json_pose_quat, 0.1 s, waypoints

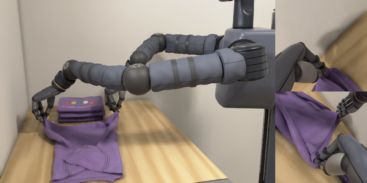R 523 15 862, 3 -7 -100, 87 49 -1, 0, tips 13 42 124, 21 45 124, 2 49 126, -13 47 122, -27 49 109. L 780 122 858, 10 4 -99, -98 -15 -11, 0, tips 13 -44 124, 21 -48 125, 2 -50 127, -13 -47 122, -28 -49 110. Base. Camera 263 1206 1226, 14 -96 -23, -99 -14 -2
{"right": {"position": [0.523, 0.015, 0.862], "rotation": [0.030, 0.506, 0.862, -0.022], "gripper": 0.000, "thumb": [0.013, 0.042, 0.124], "index": [0.021, 0.045, 0.124], "middle": [0.002, 0.049, 0.126], "ring": [-0.013, 0.047, 0.122], "little": [-0.027, 0.049, 0.109]}, "left": {"position": [0.780, 0.122, 0.858], "rotation": [0.047, -0.756, 0.652, -0.027], "gripper": 0.000, "thumb": [0.013, -0.044, 0.124], "index": [0.021, -0.048, 0.125], "middle": [0.002, -0.050, 0.127], "ring": [-0.013, -0.047, 0.122], "little": [-0.028, -0.049, 0.110]}, "base": [0.000, 0.000, 0.000]}

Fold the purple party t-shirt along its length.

{"right": {"position": [0.538, 0.016, 0.868], "rotation": [0.039, 0.493, 0.868, -0.033], "thumb": [0.019, 0.075, 0.107], "index": [0.018, 0.030, 0.116], "middle": [0.005, 0.039, 0.121]}, "left": {"position": [0.775, 0.117, 0.860], "rotation": [0.030, -0.764, 0.645, -0.016], "thumb": [0.019, -0.076, 0.107], "index": [0.019, -0.030, 0.116], "middle": [0.005, -0.038, 0.120]}, "base": [0.000, 0.000, -0.001]}
